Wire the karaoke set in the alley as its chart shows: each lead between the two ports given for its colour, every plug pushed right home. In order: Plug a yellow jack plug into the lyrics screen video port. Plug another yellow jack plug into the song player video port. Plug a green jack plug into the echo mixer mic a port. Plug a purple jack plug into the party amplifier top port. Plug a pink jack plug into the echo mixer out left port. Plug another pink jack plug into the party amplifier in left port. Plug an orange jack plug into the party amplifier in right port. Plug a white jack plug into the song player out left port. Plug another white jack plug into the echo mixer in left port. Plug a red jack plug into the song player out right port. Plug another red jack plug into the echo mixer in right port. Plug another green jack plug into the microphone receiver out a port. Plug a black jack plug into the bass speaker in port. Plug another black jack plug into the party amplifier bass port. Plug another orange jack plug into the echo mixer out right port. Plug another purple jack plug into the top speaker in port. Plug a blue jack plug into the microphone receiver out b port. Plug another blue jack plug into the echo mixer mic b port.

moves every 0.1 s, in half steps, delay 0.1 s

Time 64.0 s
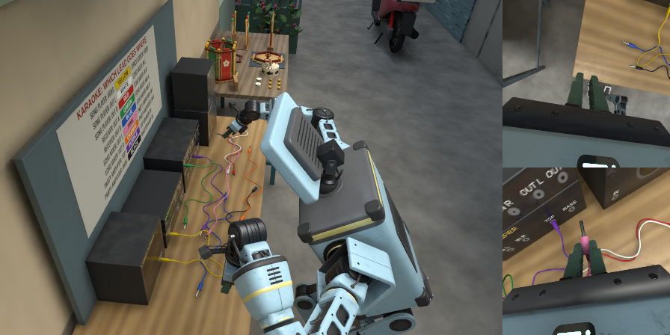C537 R477758651443579521536501593012e585721629 L491724410476597502509500600011e536708348

R469504463504466502500
R462506431503464500500
R461508429501466502500
R453506455500478503500
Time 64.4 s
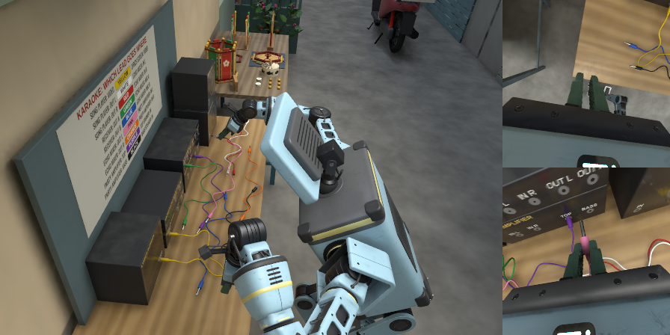C537 R470759639438578507511500599012e581720629 L491724410476597502509500600011e536708348

R451504485e454480493
R468500497
R490498500500500500500
hold
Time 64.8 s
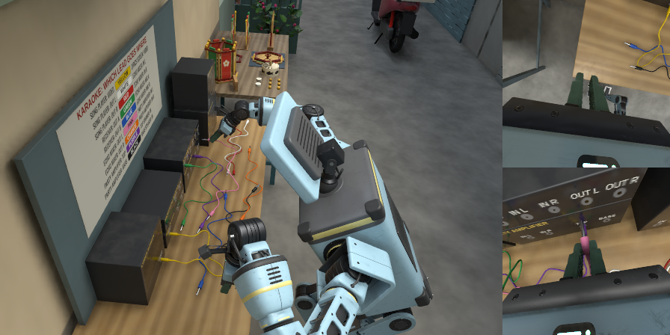C537 R462759637437578504507500600012e574717628 L491724410476597502509500600011e536707348

hold
hold
hold
R484500512
R468500524500502500500
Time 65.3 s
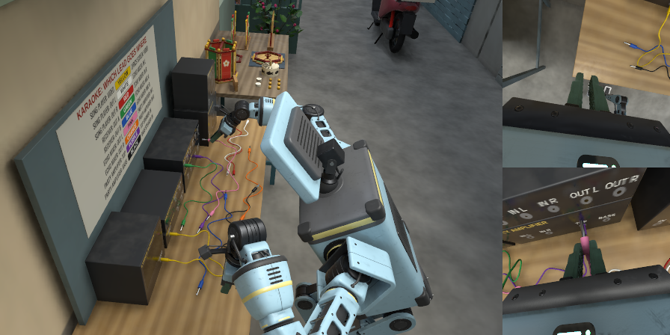C537 R463759637438578504507500600012e574717628 L491724410476597502509500600011e536707348

R465500520
R470498510
R476498506
R480498503
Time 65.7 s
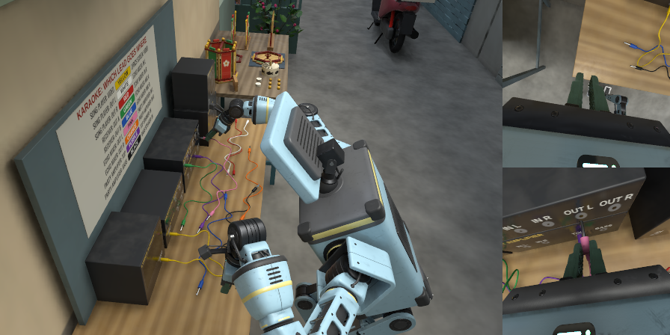C537 R455759641438578504508501600012e565716626 L491724410476597502509500600011e536707348

R487500500
R494500499
hold
hold
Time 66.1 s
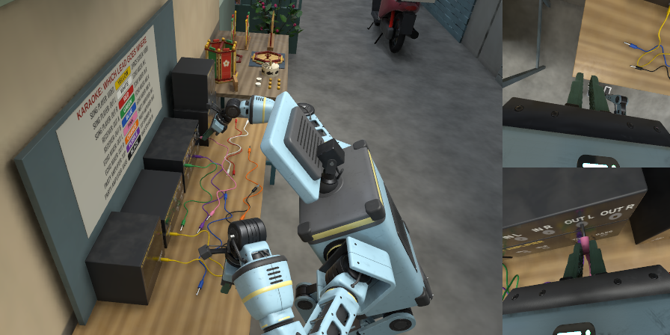C537 R453759642438578505508500600012e564715625 L491724410476597502509500600011e536707348

R490500500
R478500502
R473500501e473488488
R468500502
